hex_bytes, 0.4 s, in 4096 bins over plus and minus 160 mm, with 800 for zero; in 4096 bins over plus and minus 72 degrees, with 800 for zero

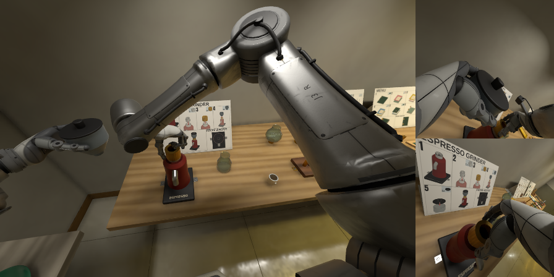R -140 390 403, 0 100 0, 70 0 71, 71, tips 11 7 134, 26 94 135, 6 94 135, -11 43 72. L -382 272 350, 92 15 36, 36 0 -93, 98, tips 9 7 133, 25 -108 135, 7 -107 135, -11 -106 132. Base. Head -13 39. Camera 610, 0 63 77, 100 0 0

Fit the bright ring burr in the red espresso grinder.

7FD7FA8058008008009DF8058707F48007958007FF7967F7800800800800800800800800800323800800800800800800800800800800800800800800800800800
